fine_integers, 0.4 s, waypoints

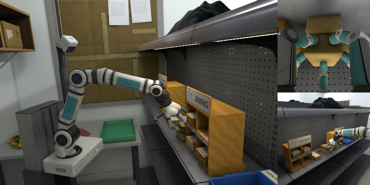R 694 157 83, 47 23 -85, 36 83 42, 59, tips 0 -32 143, 30 -11 144, 28 34 146, -22 29 144, -42 -16 146. Base. Camera 786 -820 479, -31 93 -21, 95 31 -6
69433,15733,8324,6525,25985,4863,5872,0,-3200,14339,3013,-1106,14425,2774,3418,14636,-2168,2882,14409,-4164,-1630,14612,0,0,0

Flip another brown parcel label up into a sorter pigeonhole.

67325,16766,11250,6998,25429,4934,4189,0,-3176,14330,2577,-832,14273,1684,2245,14214,-1591,2221,14222,-2756,-876,14204,6,4,0
